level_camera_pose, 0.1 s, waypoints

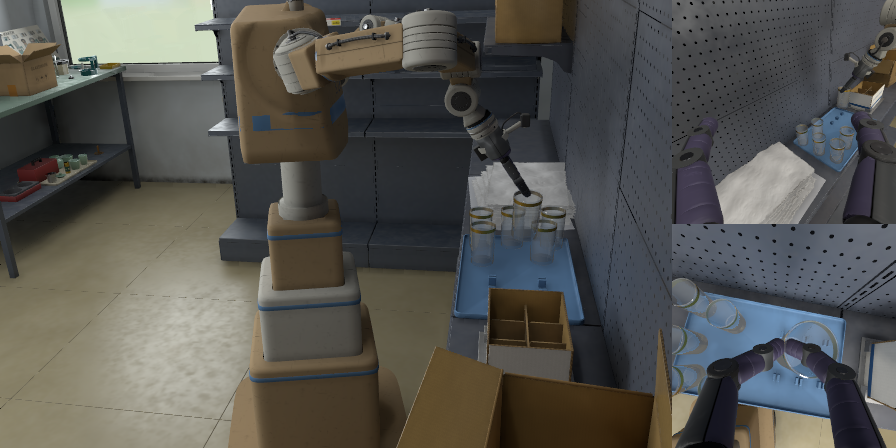R 362 500 1347, 54 84 -6, -7 -2 -100, 0, tips 0 -6 145, 0 7 146. L 291 297 1869, 58 13 -80, -81 11 -57, 126, tips 0 75 146, 0 -74 147. Base. Camera 723, -2 38 92, 100 5 0
R590625587554584494493498400000t500500500i500500500 L573574717558513420419511443126t500500500i500500500 B500500500

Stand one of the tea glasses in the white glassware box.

R587625574554584492491497400000t500520488i500467478 B501500500
